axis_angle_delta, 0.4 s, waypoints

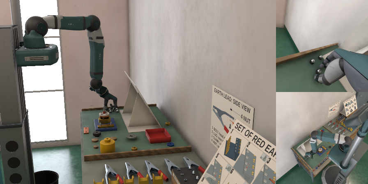R 452 258 28, -4 10 -99, 92 39 0, 13, tips 15 27 124, 15 67 125, 6 43 75. Base. Camera 236 -1801 685, 18 95 -25, 98 -19 -1

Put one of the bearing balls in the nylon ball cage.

position: 0.0 0.0 0.0; rotation: 0.74 0.37 0.56 0.2; gripper: 0.4; thumb: 0.0 0.7 0.0; index: 0.0 -0.7 0.0; middle: 0.0 0.0 0.0
base: 0.0 0.0 0.0
